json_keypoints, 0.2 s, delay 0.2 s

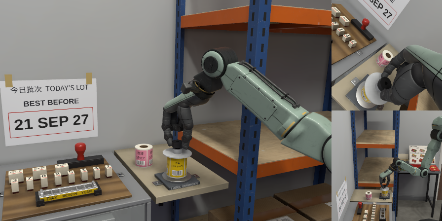R 511 388 1000, 0 1 -100, 86 50 0, 13, tips 11 33 149, 28 77 151, 8 53 85, -14 49 76. Base. Camera -319 548 1270, 97 -14 -21, -14 -99 2
{"arm": {"points": [511.1, 387.3, 1119.9, 497.0, 379.9, 999.8, 525.3, 396.4, 1000.0], "thumb": [11.5, 32.7, 149.1], "index": [28.1, 76.5, 150.8], "middle": [8.1, 52.5, 85.2], "ring": [-13.7, 49.2, 76.4]}, "base": [0.0, 0.0, 0.000]}

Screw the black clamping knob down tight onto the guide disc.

{"arm": {"points": [510.6, 387.3, 1120.4, 497.6, 380.5, 1000.4, 523.5, 395.5, 1000.5], "thumb": [21.4, 29.7, 148.9], "index": [19.5, 80.7, 150.5], "middle": [8.1, 52.5, 85.3], "ring": [-13.7, 49.2, 75.7]}, "base": [-0.2, 0.0, 0.000]}
